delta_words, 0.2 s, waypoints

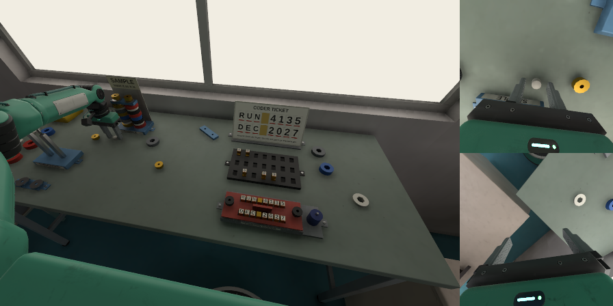R 603 331 197, 1 100 -1, -70 1 71, 110. L -531 545 636, 0 100 0, -98 0 18, 45. Base. Camera 563, 0 72 70, 100 0 0

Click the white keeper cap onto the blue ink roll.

R right 0 tipaway 0 L down 2 near 1 tipaway 0 close 9 B500500500
